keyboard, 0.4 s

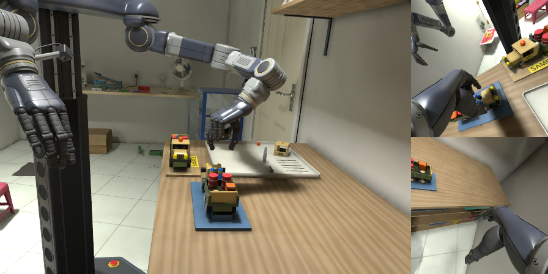R -270 185 518, 0 100 0, 80 0 -60, 96, tips 15 -12 123, 21 106 124, 4 106 125, -13 107 122, -28 104 102. L 61 250 822, -1 100 0, 98 1 20, 25, tips 15 -19 125, 15 -74 125, 7 -44 74, -10 -40 66, -21 -39 60. Base. Camera 387, 2 27 96, 100 -6 0

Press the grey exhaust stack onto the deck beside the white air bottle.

R> w1 L> d72 f9 w71 q18 x17 thumb 0 -3 0 index 0 6 0
